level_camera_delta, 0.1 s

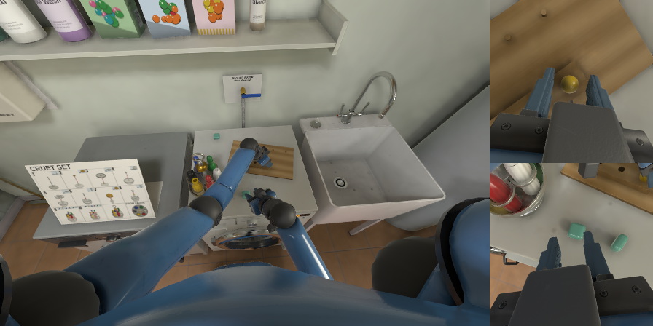R 30 683 311, -35 71 61, 87 0 50, 34. L 109 763 532, 41 87 29, 58 0 -82, 47. Base. Camera 813, 0 83 56, 100 0 0

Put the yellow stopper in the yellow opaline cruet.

R500500500 L500504500500500500460 B500500500
